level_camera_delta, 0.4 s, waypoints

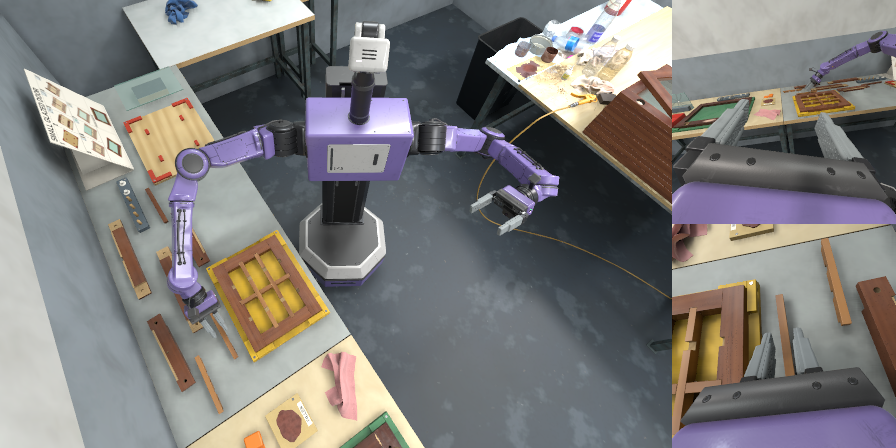R -336 1129 198, 41 71 -58, -81 0 -58, 28. L 458 834 457, -86 7 -50, -46 30 83, 94. Base. Camera 1179, 3 89 46, 100 -3 0

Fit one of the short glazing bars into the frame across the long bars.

R505529494 L500500500 B500500500
